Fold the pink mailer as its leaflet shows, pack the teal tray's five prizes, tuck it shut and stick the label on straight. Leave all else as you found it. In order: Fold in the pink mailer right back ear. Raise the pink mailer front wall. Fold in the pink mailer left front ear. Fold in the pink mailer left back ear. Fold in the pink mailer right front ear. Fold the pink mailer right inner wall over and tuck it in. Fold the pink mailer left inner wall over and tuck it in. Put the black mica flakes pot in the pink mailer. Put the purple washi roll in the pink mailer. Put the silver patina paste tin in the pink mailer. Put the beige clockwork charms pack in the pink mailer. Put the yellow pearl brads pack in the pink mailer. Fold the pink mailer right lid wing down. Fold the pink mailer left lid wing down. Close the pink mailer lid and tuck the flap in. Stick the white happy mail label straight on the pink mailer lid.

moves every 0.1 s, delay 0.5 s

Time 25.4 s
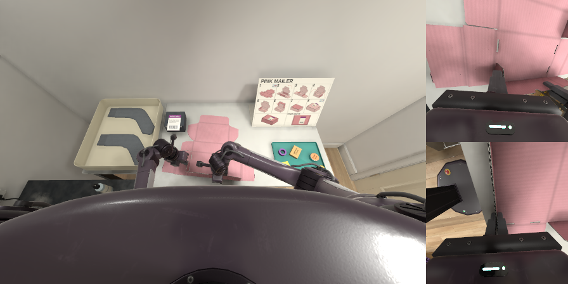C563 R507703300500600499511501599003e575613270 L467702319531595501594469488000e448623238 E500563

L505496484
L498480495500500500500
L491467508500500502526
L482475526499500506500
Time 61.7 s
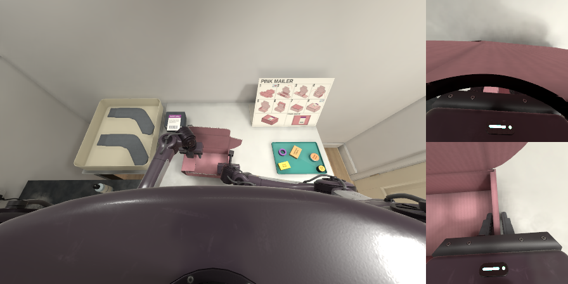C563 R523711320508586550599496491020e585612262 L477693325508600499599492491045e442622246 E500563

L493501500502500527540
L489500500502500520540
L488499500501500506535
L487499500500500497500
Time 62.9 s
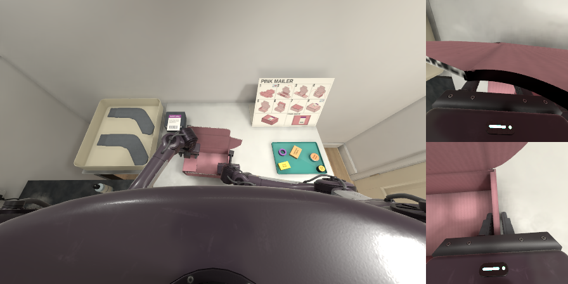C563 R523711320508586550599496491020e586612262 L468693326487599502599513491069e434621250 E500563

L505503499506500492467
L503501499504500498500
hold
hold
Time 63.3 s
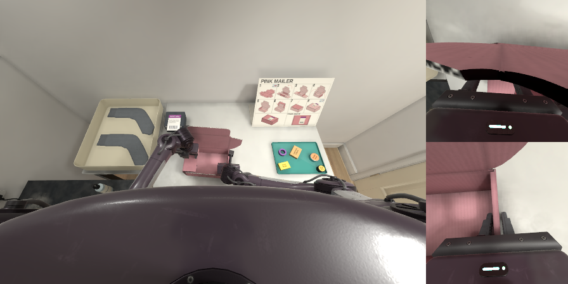C563 R523711320508586550599496491020e585612262 L468696326505600503599495490069e436622245 E500563

L500502500501500501495
L500506500507500503500
L500511500513499504490
L497514499516499503500
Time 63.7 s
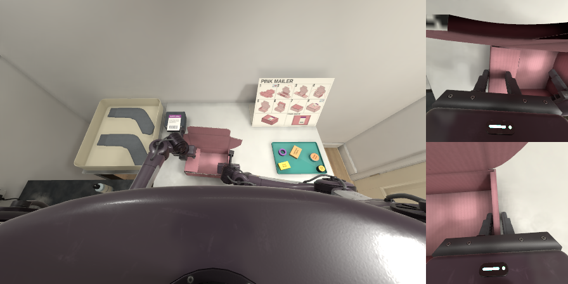C563 R523711320508586550599496491020e586612262 L470697326513599510599488490037e434622242 E500563

L498516498516499501490
L497515498516499500500
L498516497516500501494
L495521497514499505500
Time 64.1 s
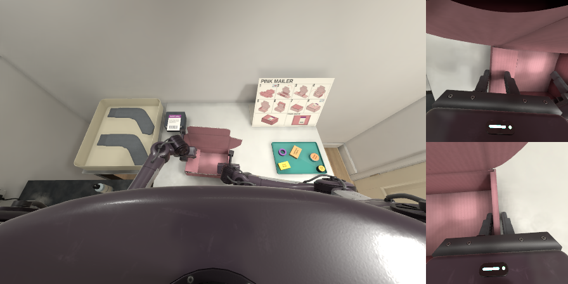C563 R523711320508586550599496491020e585612262 L469698327508598520599493490026e426621240 E500563

L494523497511498508497
L494520497506498506500
L496516497
L496513497
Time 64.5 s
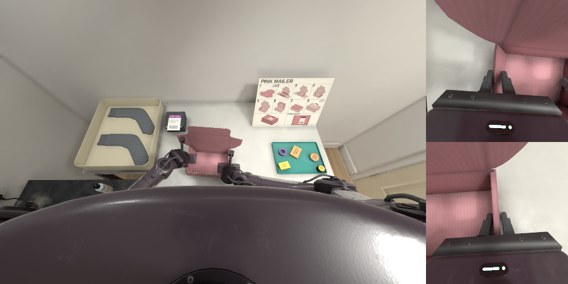C563 R523711321508586550599496491020e585612263 L468703328508590544599497490018e415617238 E500563

L495512497500500501483
L495512497
L495511497500500502500
hold
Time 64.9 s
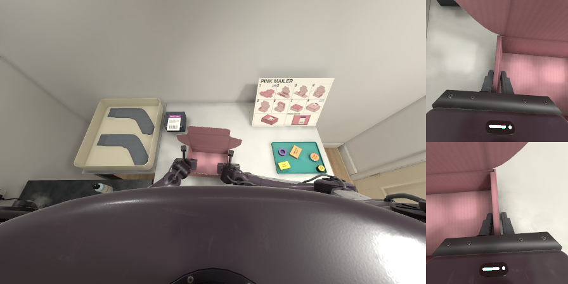C563 R523711320508586550599496491020e585612262 L467709327501585553600504492017e416617239 E500563

hold
hold
L497510498
L496514497
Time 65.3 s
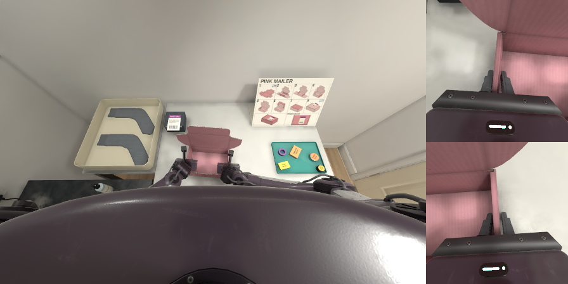C563 R523711320508586550599496491020e585612263 L467710327501585552600504492017e416618240 E500563

L495518496502499502510
L495521496
L495522496
R502509498503500499500
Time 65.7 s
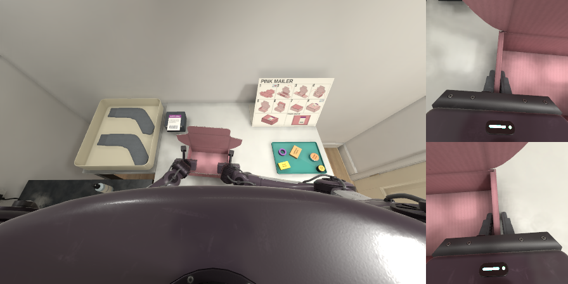C563 R523711320508586550599496491020e585612263 L467710327502586551600503491010e416617239 E500563

hold
L495519496
hold
hold
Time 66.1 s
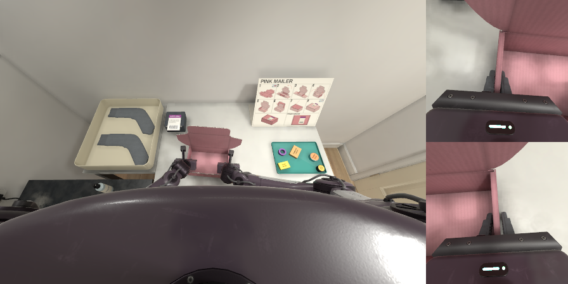C563 R523711321509586550599496491020e585613263 L467711327503586552600502491010e416617240 E500563

L496517497
L497513498
L498508498
L498507499
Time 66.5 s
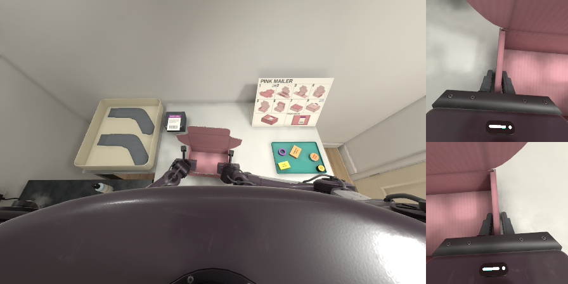C563 R523711321508586550599496491020e585612263 L466712327501587550600504491020e416618240 E500563

hold
hold
hold
R501500501503501498503 L500501499503500501503
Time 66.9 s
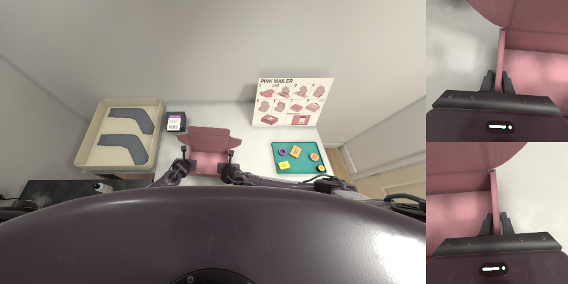C563 R523711320508586550599496491020e585612263 L466711326501587550600504491020e417618240 E500563

R500489502503502498500 L501490500
R498466500 L501469497
R501447494502501500512 L499450493503501500500e474487490
R516451492499504501500 L492448490502507499500e465480489
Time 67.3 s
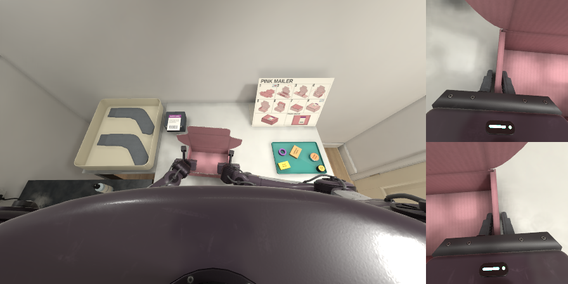C563 R523711320508586550599496491020e585612263 L466711327501586551600504492020e417618239 E500563

R531465496496508503516 L483455492501514498500
R548482501493511504500e531488470 L470465497502524498500
R560495504492513504510e528486472 L462475499502532497500
R567501503492513504500e524486471 L463479503501538496503
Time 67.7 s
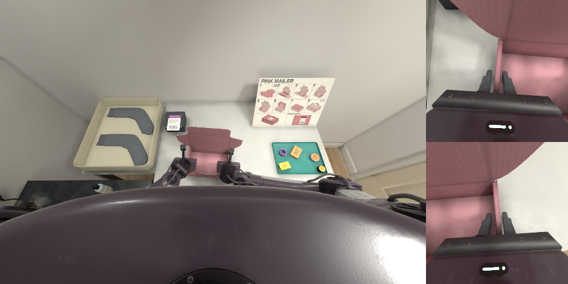C564 R523698318510585551599495489032e592609261 L466698324501585553599505491023e410614235 E500563

R570503499493512504500e521486472 L470478508501541495510
R571504496495510503500e521482478 L483476516501542495500
R570505493497508501500e522477484 L497475524501542496519
R566506492498507501500e520476489 L507476530501539496500
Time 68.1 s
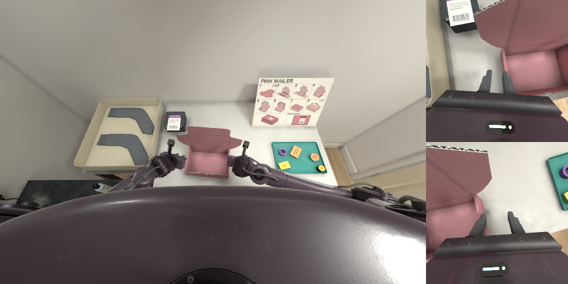C563 R538688319512589543597498476054e602605254 L457684323517583553593503464023e396605232 E500563

R561505493498507501500e517477493 L512477532501537496500
R560505494498507501500 L512480526501529497500
R563505493498506501500 L506488513500514498500
R567505491498507501500
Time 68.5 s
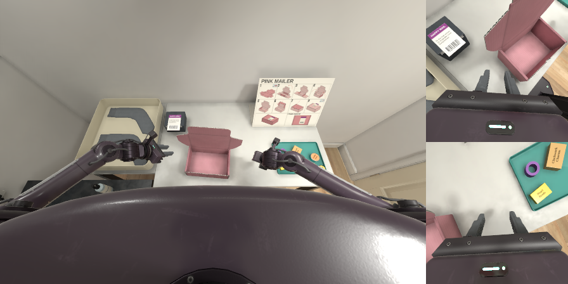C563 R569689318513593533592501461056e613598242 L448674328550580533556499417039e382589240 E500563

R568504490498507501500 L499499497500501500500
R567504490498507501500
R567504492498507501500
R568505494498507501500
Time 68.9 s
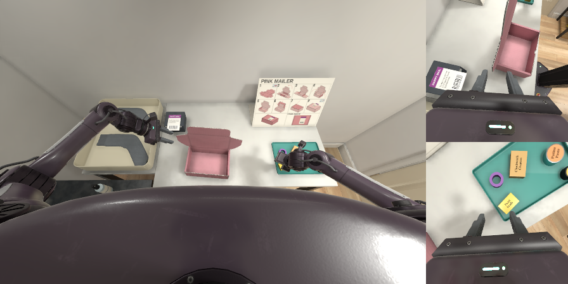C564 R599692313515595528587501450056e622584236 L451665340564577507512499401042e390591265 E500563

R568505493498507501500e499502509
R554503493499506500500
R527500495
hold
